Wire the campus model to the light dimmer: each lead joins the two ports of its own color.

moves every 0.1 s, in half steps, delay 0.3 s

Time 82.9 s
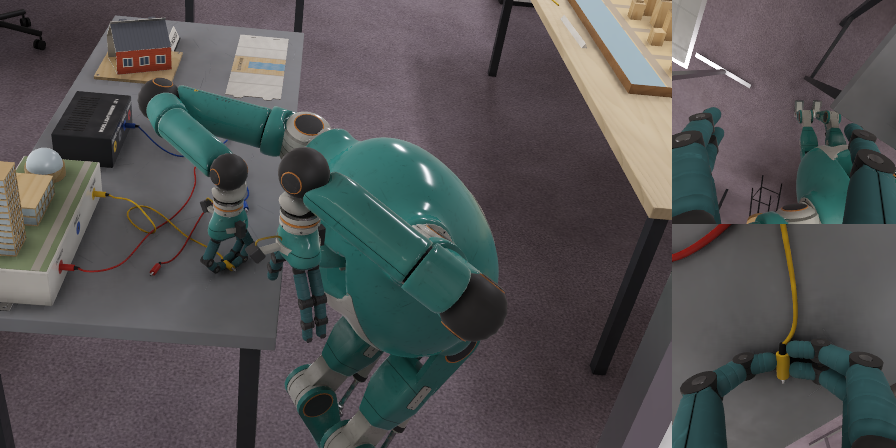C536 R468770580500600500567500574009t500485629i512510630m488512630e424708641 L503710487500600500452500588126t500575645i512426647m488426647e564682458

hold
R500486500t500516489i500486492m500485492
R496470500500502500500t500521485i500482489m500481489
R479460504500510500500t500521484m500480488
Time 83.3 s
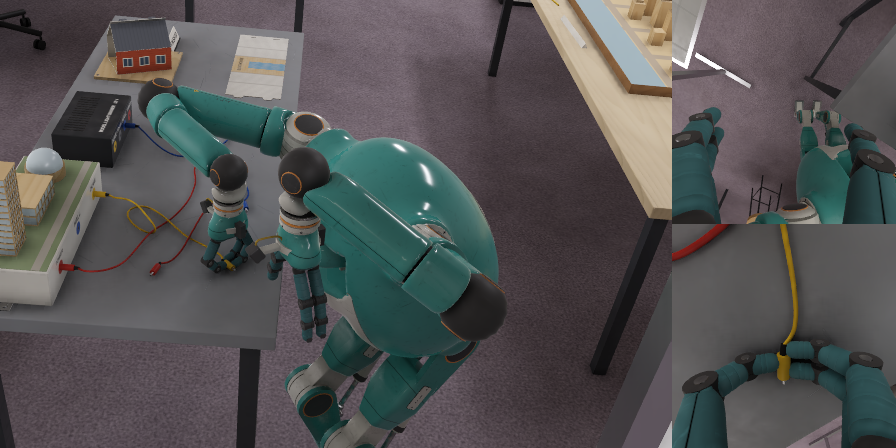C536 R468770580500600500567500574006t500488628i512510629m488511629e424709641 L503710487500600500452500588126t500575645i512426647m488426647e564682458

R458458513500520500500i500482489
R440460536500532500500i500481488
R431464558500544500500t500521485
R431470573500552500500
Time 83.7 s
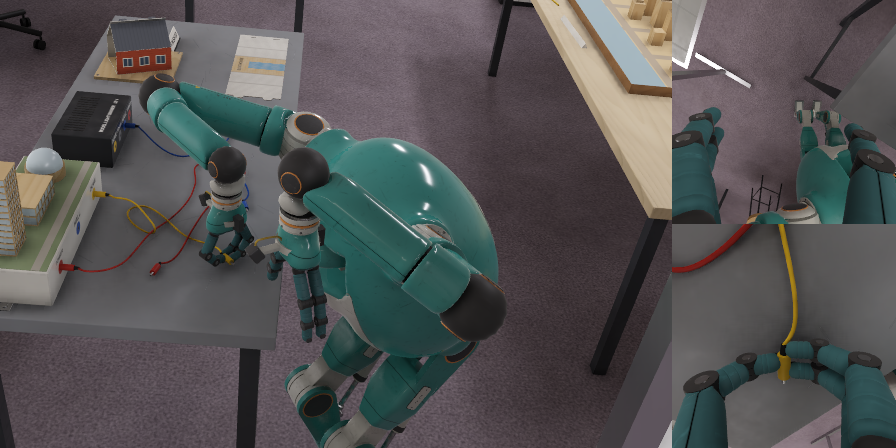C536 R466765580500600500570500572004t500489627i512509629m488511630e425706643 L503710486500600500452500588126t500575645i512426647m488426647e564682458

R437476580502558501500
R443482587502560501500
R447488591500558500500
R457490595500558500500
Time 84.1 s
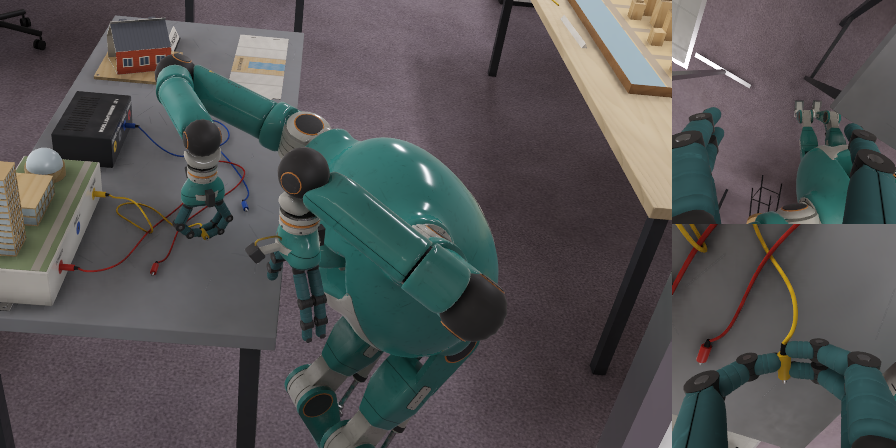C536 R452757591500600500588500547004t500489628i512509630m488511630e431702663 L503710487500600500452500588126t500575645i512426647m488426647e564682458

R463492600502560501500
R472494601502560501500
R478496601502558501500
R487496605502560501500e600492561
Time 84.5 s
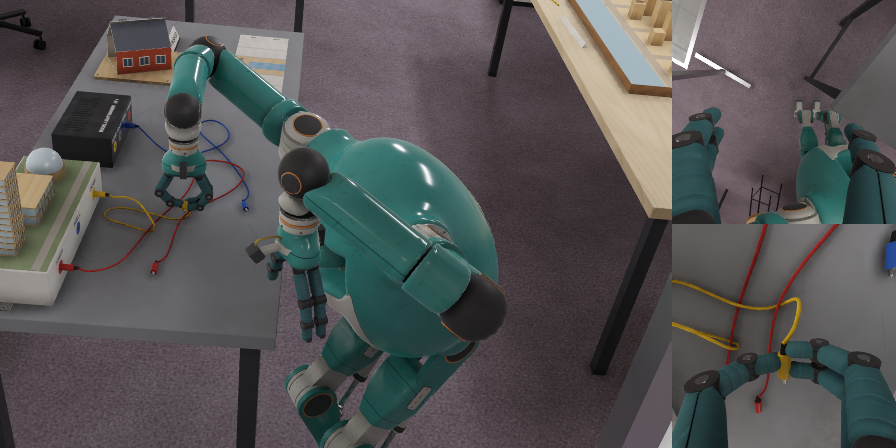C536 R441754611501600499600499505004t500489628i512509630m488511630e447700686 L503710487500600500452500588126t500575645i512426647m488426647e564682458

R492498605502560501500e600496552
R477502599502558501500e581496535
R456506592502558501500e555494518
R441508586502558501500e531494508
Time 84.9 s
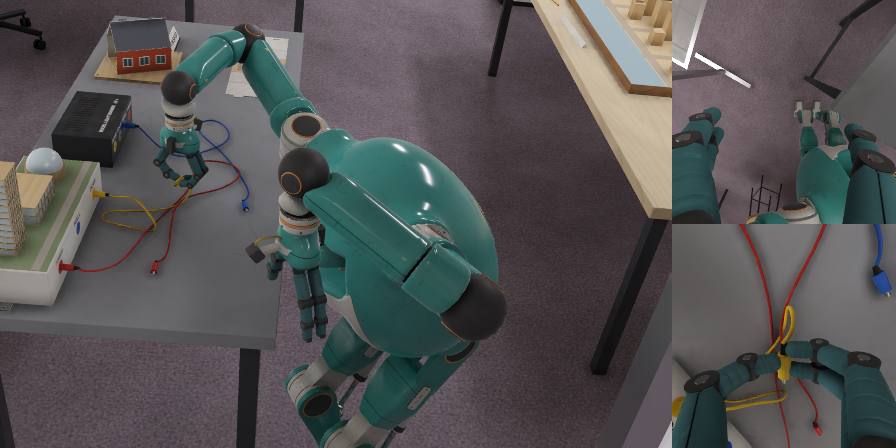C536 R436753633500600500592500461004t500489628i512509630m488511630e468697701 L503710486500600500452500588126t500575645i512426647m488426647e564682458

R435510584500560500500e514496502
R432512580500560500500e499496497
R428516574502558501500e483498493
R421520565502554501500e466500488
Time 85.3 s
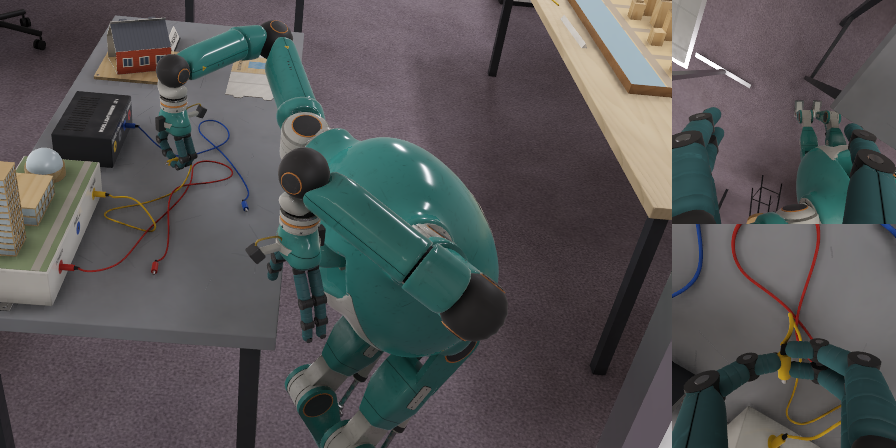C536 R428754654500600500566500425004t500489628i512509630m488511630e481696706 L503710486500600500452500588126t500575645i512426647m488426647e564682458

R418524553502548501500e454506485
R432522533502538501500
R453516513502526501500
R478508502501514503500
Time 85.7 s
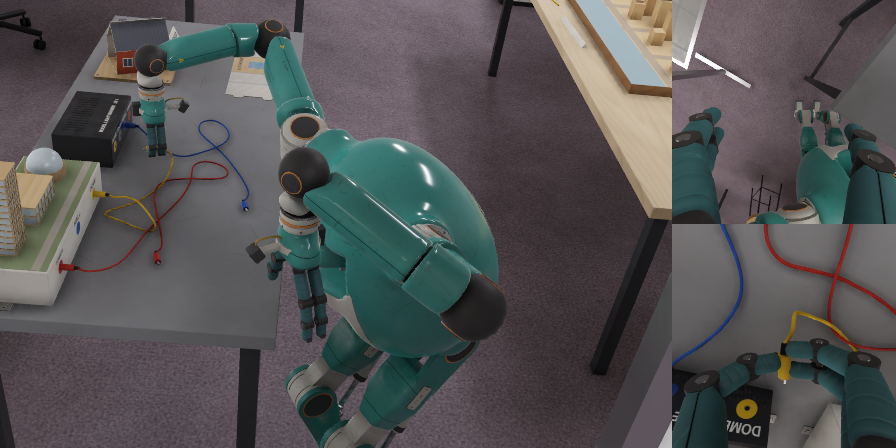C536 R413757670501600499528499404004t500489628i512509630m488511630e478696705 L503710487500600500452500588126t500575645i512426647m488426647e564682458

R492502499501504503500
hold
hold
hold
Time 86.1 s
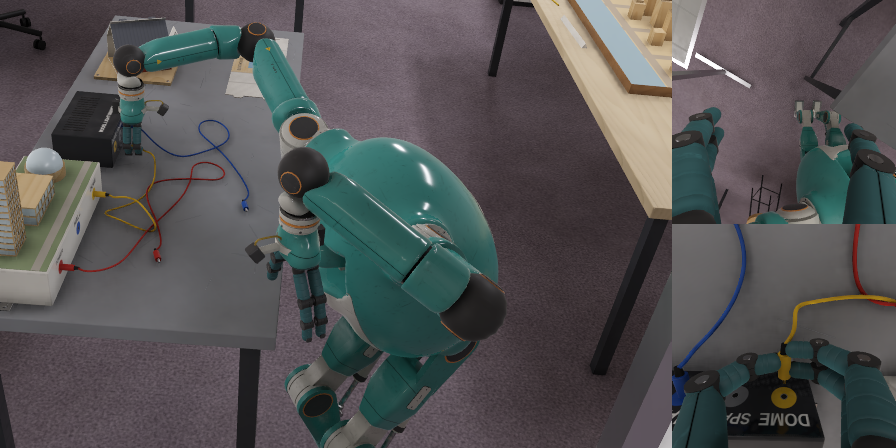C536 R402761674501600500507500400004t500489628i512509630m488511630e471697702 L503710487500600500452500588126t500575645i512426647m488426647e564682458

R490500498
R481500499500502500500
R478502500
R483502499
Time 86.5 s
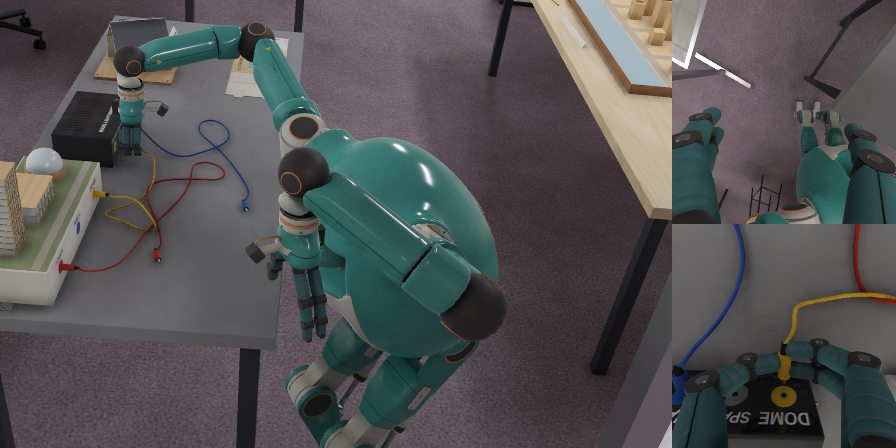C536 R402761674500600500507500400004t500489628i512509630m488511630e471697702 L503710487500600500452500588126t500575645i512426647m488426647e564682458

R487500501
R487498499
R486500498
R483500499
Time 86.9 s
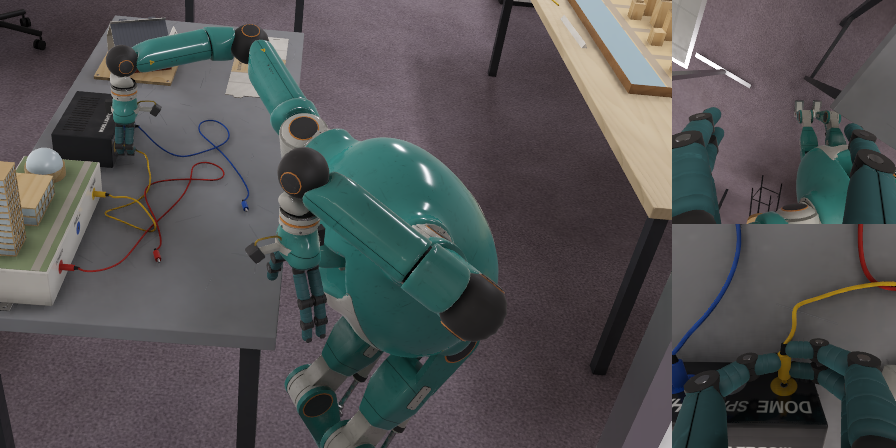C536 R397761674500600500507500400004t500489628i512509630m488511630e467698701 L503710487500600500452500588126t500575645i512426647m488426647e564682458

R480500501
R478500500t500521484i500480487m500479486
R480500501499498502500
R485500500499494502500
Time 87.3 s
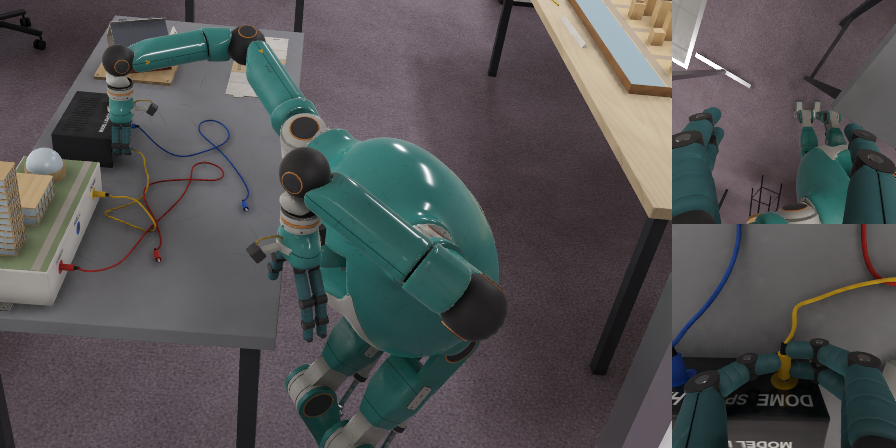C536 R396761674501600500506500400004t500489628i512509630m488511630e465698700 L504710487500600500452500588126t500575645i512426647m488426647e564682458

hold
hold
hold
R494498500
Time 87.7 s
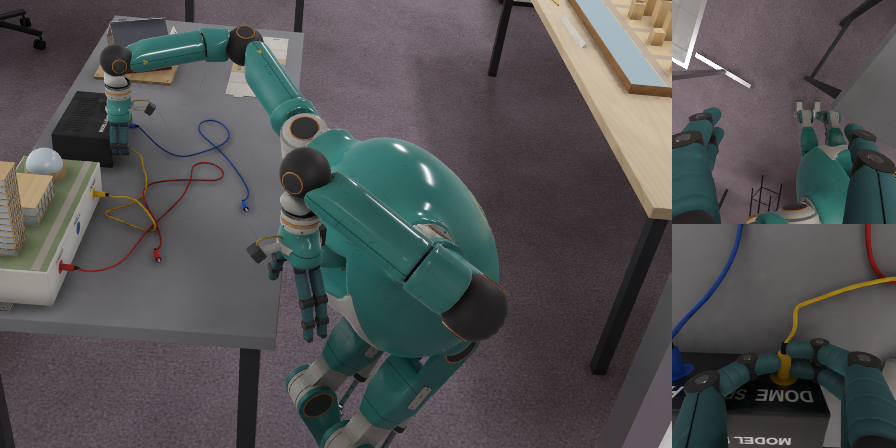C536 R395761674500600500509500400004t500489628i512510630m488511630e464698699 L504710487500600500452500588126t500575645i512426647m488426647e564682458

R500498500i500480487m500479487
R502500501t500515489i500486491m500485491
Rt500503498i500498498m500497497
Rt500493502i500507500m500506500
Rt500492502i500509500m500507500
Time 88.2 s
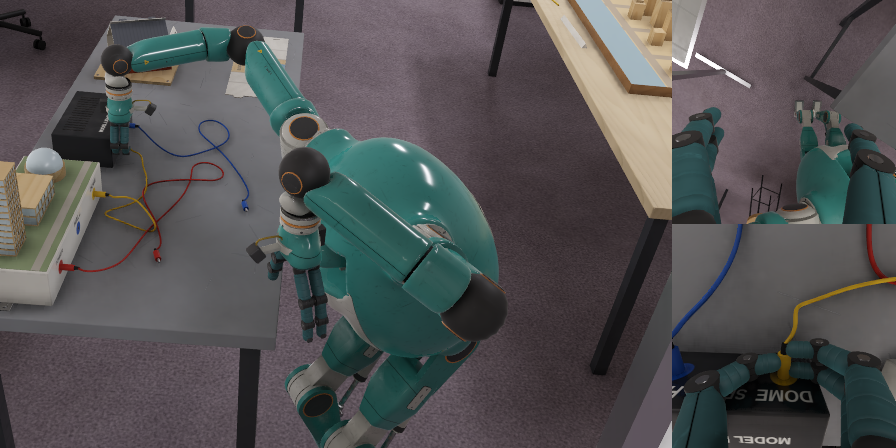C536 R395761674500600500509500400004t500489628i512509630m488511631e465698700 L503710487500600500452500588126t500575645i512426647m488426647e564682458

Rt500491502i500509501m500507500
Rt500495501i500505501m500504500
Rt500499500i500501500
R501498498
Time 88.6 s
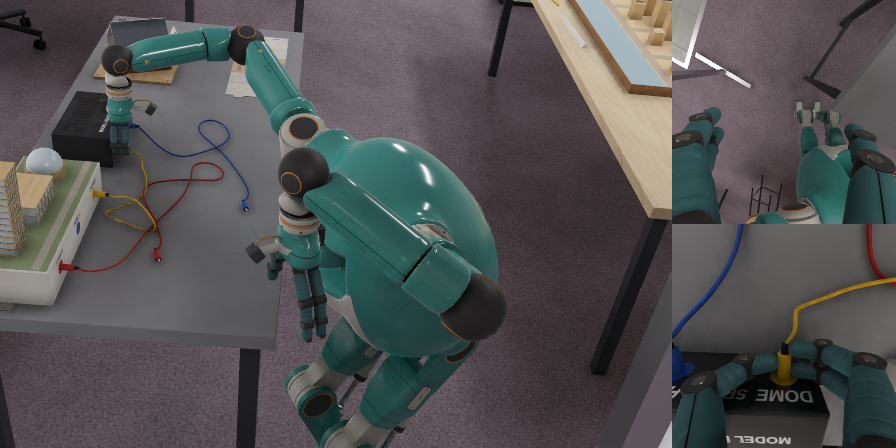C536 R395761674500600500509500400013t500484629i512514630m488515631e465698700 L503710487500600500452500588126t500575645i512426647m488426647e564682458

R504486500m500499500
R514472497500498500500
R533462488500490500500
R552458474501480498500
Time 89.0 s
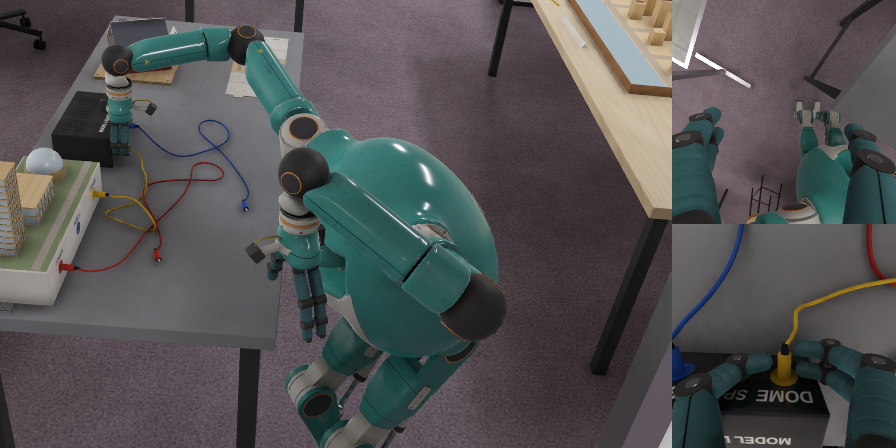C536 R395761674500600500509500400021t500480630i512518631m488519631e465698700 L503710487500600500452500588126t500575645i512426647m488426647e564682458

R558462448500468500500
R555470425500456500500e510502506
R547482411501448498500e490508498
R539490406499442497500
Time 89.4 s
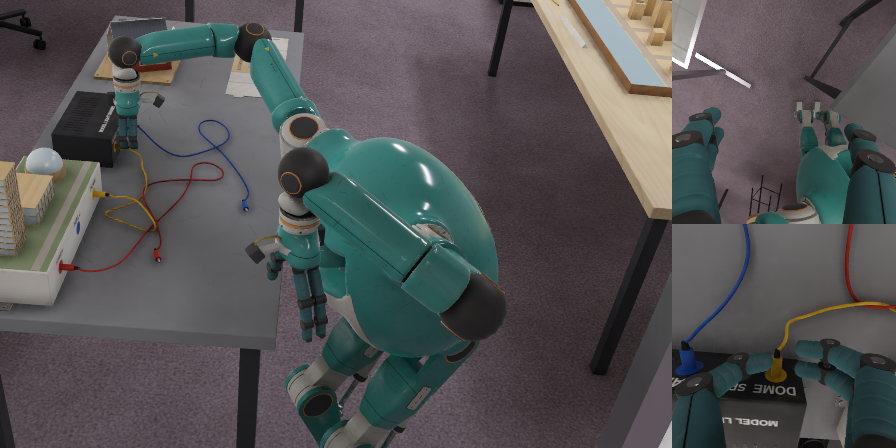C536 R402754671500600500517500401020t500481630i512518631m488518631e470696702 L503710487500600500452500588126t500575645i512426647m488426647e564682458

R536496402499440497500
R532498401498440499500
R531502398498440499500
R528504399498442499500
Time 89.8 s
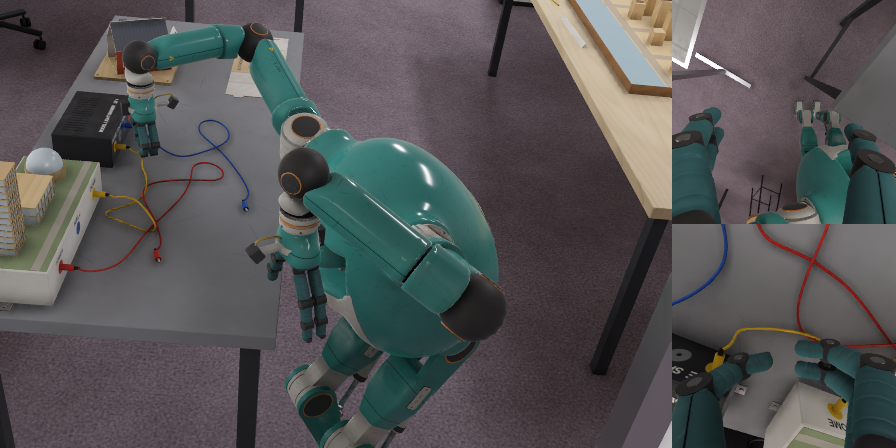C536 R412749653500600501552501414020t500481630i512518631m488518631e469697701 L503710486500600500452500588126t500575645i512426647m488426647e564683458

R526506400498442499500
R525508398498440499500
R524510400500442500500e433506438
R525512398500442500500
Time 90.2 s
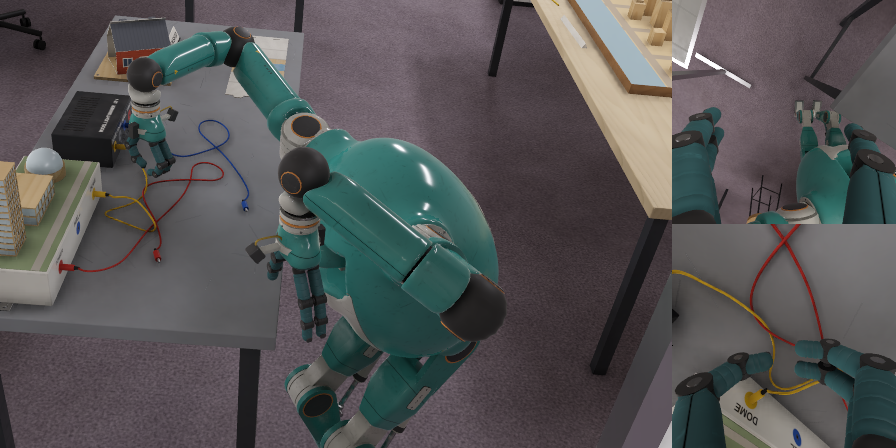C536 R419749632500600500584500445020t500481630i512518631m488518631e458698695 L503710487500600500452500588126t500575645i512426647m488426647e564682458

R525512398498440499500
R526516400499442497500
R526516400498446499500
R526518405498452499500e456510413
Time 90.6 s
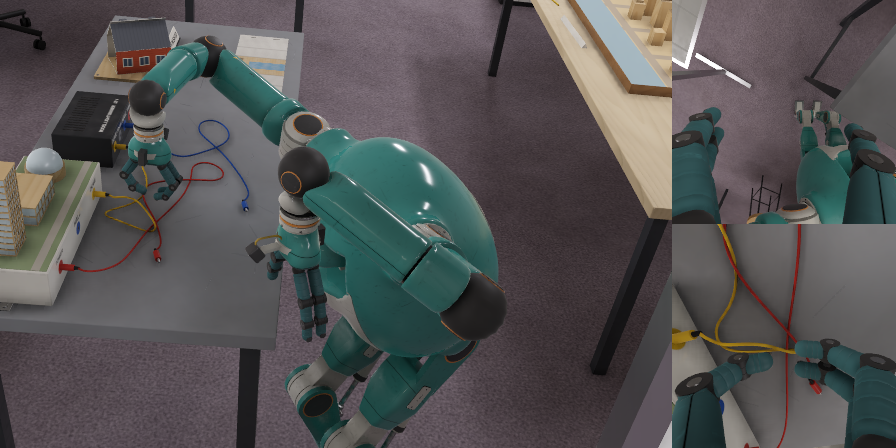C536 R424751610500600500599501487020t500481630i512518631m488518631e443700681 L503710487500600500452500588126t500575645i512426647m488426647e564682458

R523516423500462500500
R518512445499474502500
R511506472497486501500
R503502493
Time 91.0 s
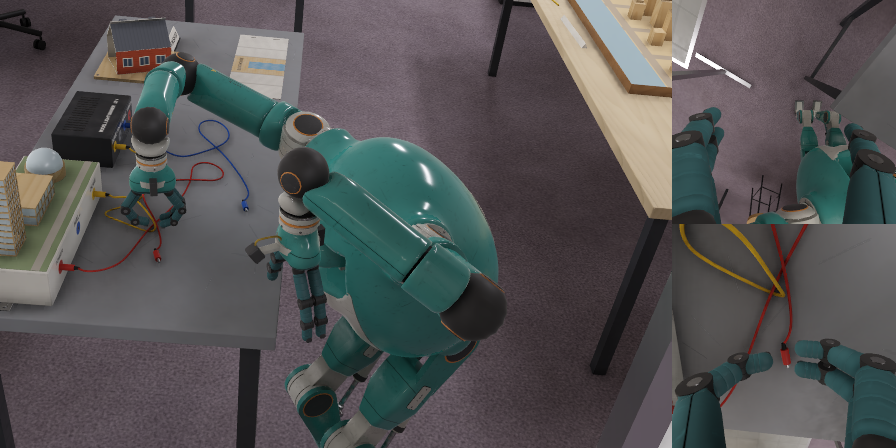C536 R430755588500600500596499527020t500481630i512518631m488518631e431704663 L503710486500600500452501588126t500575645i512426647m488426647e564682458

hold
hold
R497518507501502498500
R496536516501506498500
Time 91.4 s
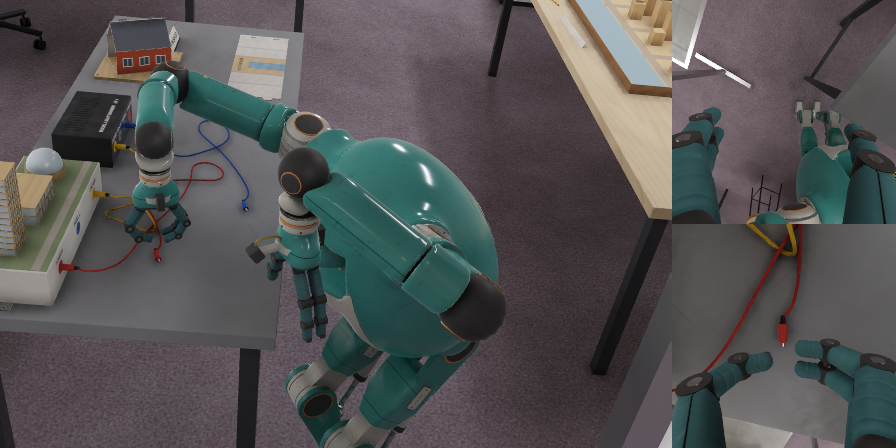C536 R432756581500600500592500540020t500481630i512518631m488518631e428705655 L503710487500600500452500588126t500575645i512426647m488426647e564682458

R495544517500506500500
R495544513499506502500
R498540506
R497534501500502500500
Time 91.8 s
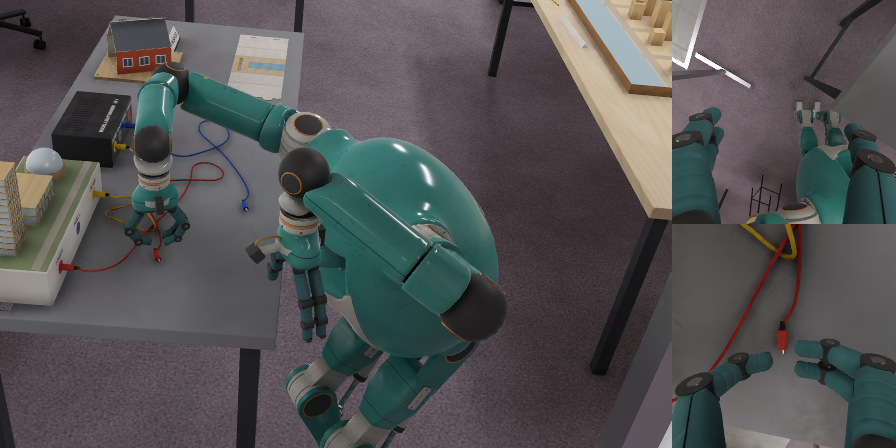C536 R432760582501600500593499538020t500481630i512518631m488518631e428706657 L503710486500600500452500588126t500575645i512426647m488426647e564682458

R498526499
R500518500
hold
Rt500504500i500496500m500496500
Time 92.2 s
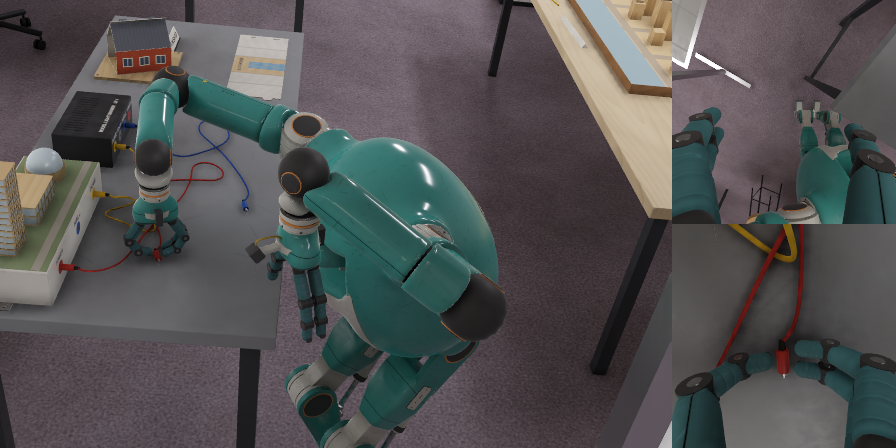C536 R431769584500600500594500535020t500481630i512518631m488518631e428710659 L503710486500600500452500588126t500575645i512426647m488426647e564682458

R500508500
Ri500496501m500496501
Rt500503501i500496501m500496501
Rt500503501i500496501m500496501
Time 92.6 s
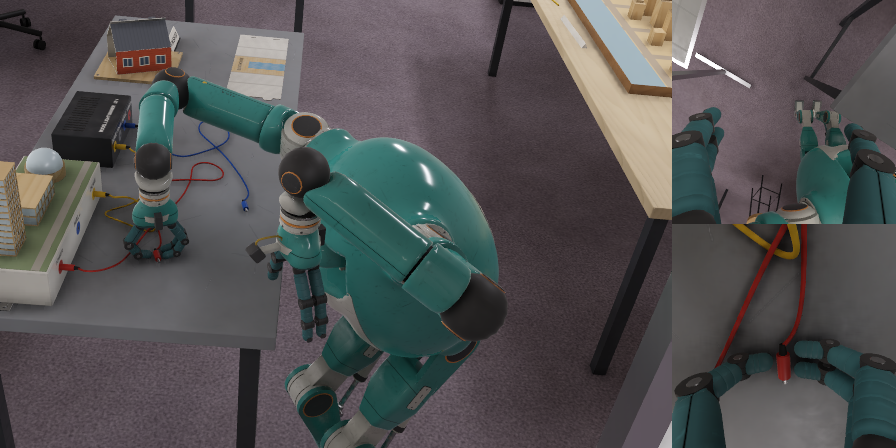C536 R431770584500600499594500535019t500481629i512517630m488517630e428710659 L503710487500600500452500588126t500575645i512426647m488426647e564682458

Ri500496501m500496501
Rt500498500i500496500m500501500
Ri500495500
hold
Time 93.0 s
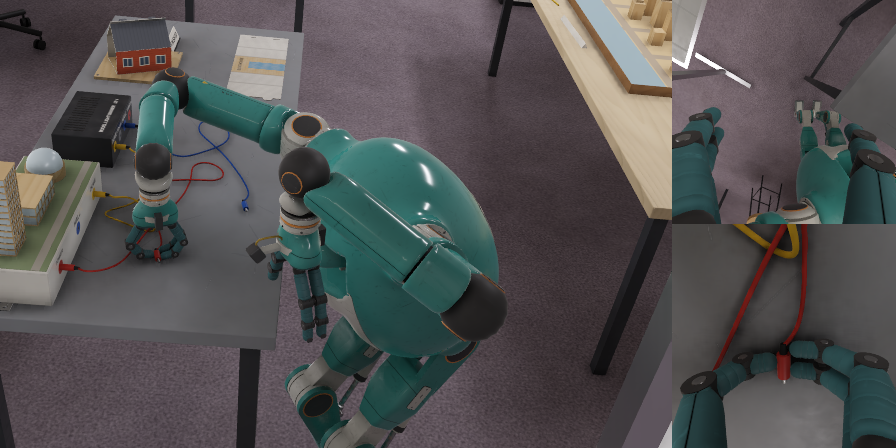C536 R431770584500600499594500535010t500485629i512513630m488513630e428710659 L503710487500600500452500588126t500575645i512426647m488426647e564682458

Rt500500501i500501501m500500501
Rt500505498i500498499m500496499
Rt500510496i500495497m500493497
Rt500513493i500492495m500490495
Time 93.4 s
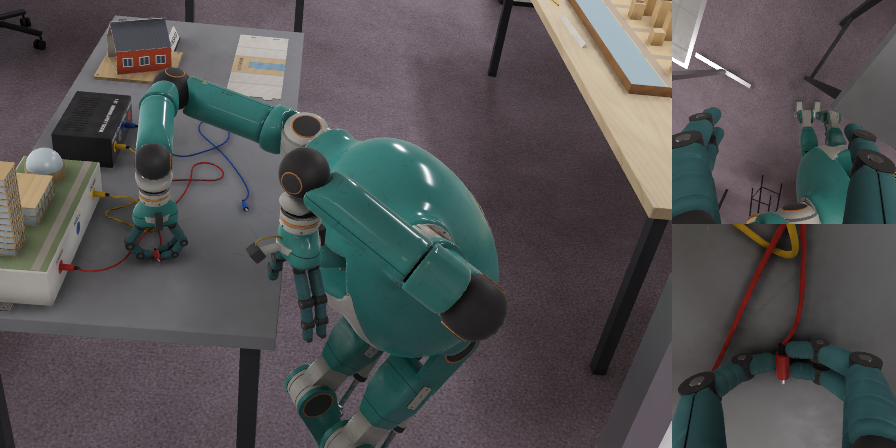C536 R431770584500600500594500535010t500484628i512509630m488512630e428710659 L503710487500600500452500588126t500575645i512426647m488426647e564682458

Rm500491496
Rt500511494i500491496
hold
hold
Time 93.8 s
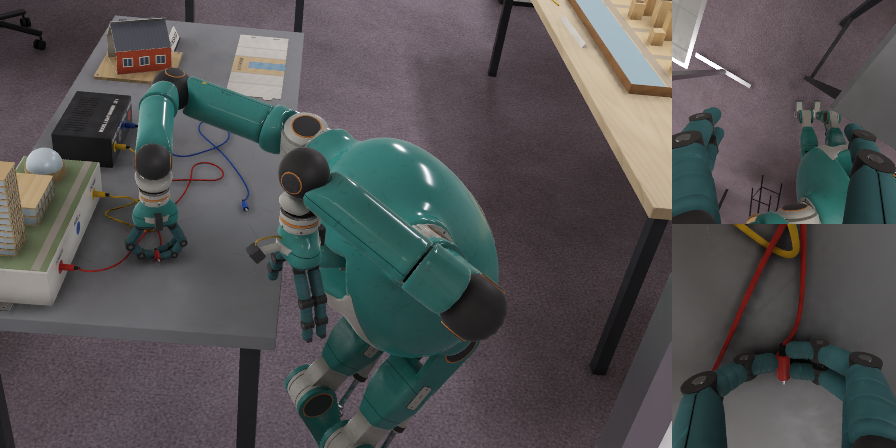C536 R431770584500600500594500535006t500487628i512509629m488511629e428710659 L503710487500600500452500588126t500575645i512426647m488426647e564682458

R500490500t500513493i500489495m500489495
R498474504t500520486i500483490m500483490
R495460524500508500500t500521484i500482488m500481488
R493458549500516500500t500521484i500481488m500480488
R492460577500524500500
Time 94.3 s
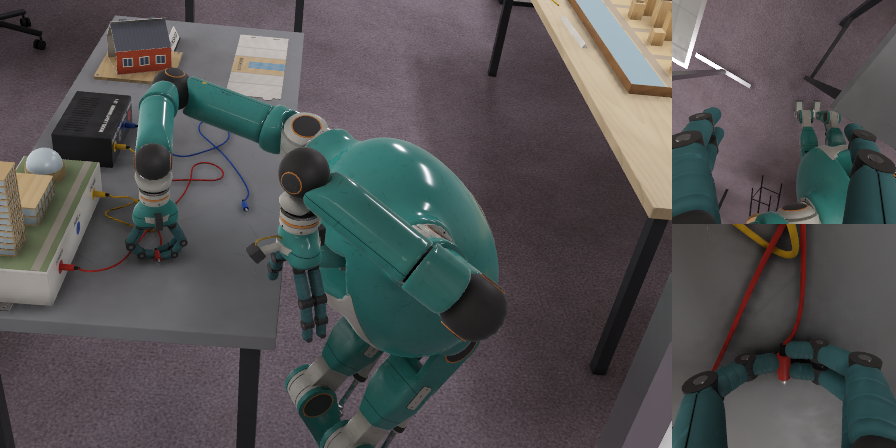C536 R431770584500600500594500535006t500488628i512509629m488511629e428710659 L503710487500600500452500588126t500575645i512426647m488426647e564682458

R494466595500532500500
R494472604500538500500t500521484
R493478605503542499500
R493482605503544499500
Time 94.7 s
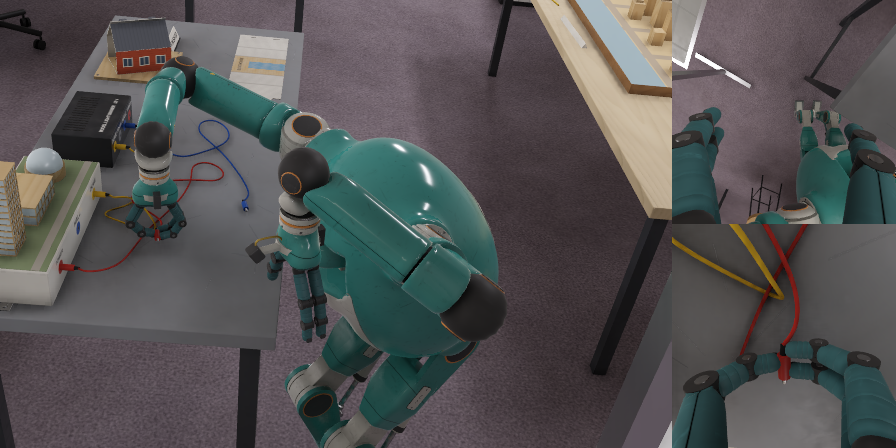C536 R430761594500600500597500525004t500489628i512509630m488511630e433706669 L503710486500600500452500588126t500575645i512426647m488426647e564682458

R493486607500544500500
R492488609500544500500
R492490609503544499500
R491492607503544499500e585486546
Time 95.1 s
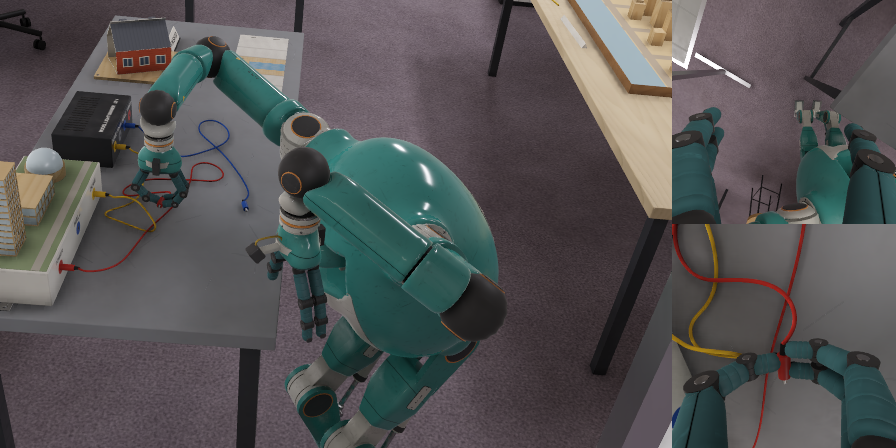C536 R428756616500600500600500494004t500489628i512509630m488511630e449701688 L503710487500600500452500588126t500575645i512426647m488426647e564682458

R491494607502544501500e585494541
R488496608502544501500
R488498608502544501500
R486500609500544500500
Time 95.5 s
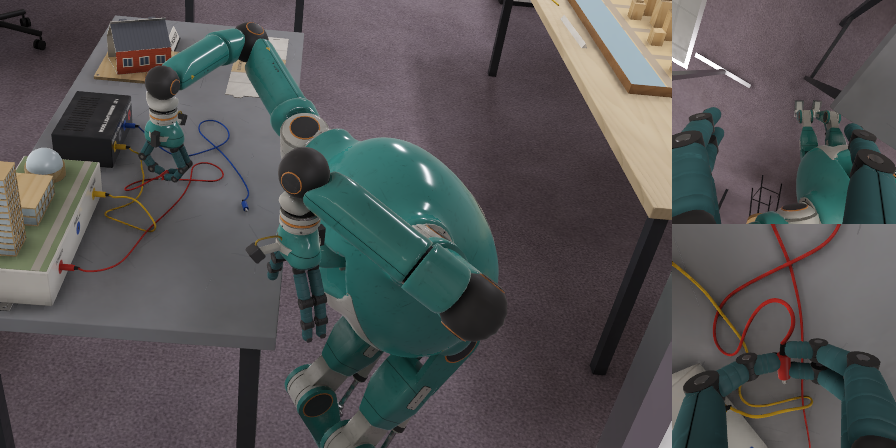C536 R427754640500600500592500462004t500489628i512509630m488511630e469696701 L503710487500600500452500588126t500575645i512426647m488426647e564682458

R484502606500542500500e551496512
R482502607502544501500e538496507
R480504606502544501500e526496504
R478506606502544501500e514498502
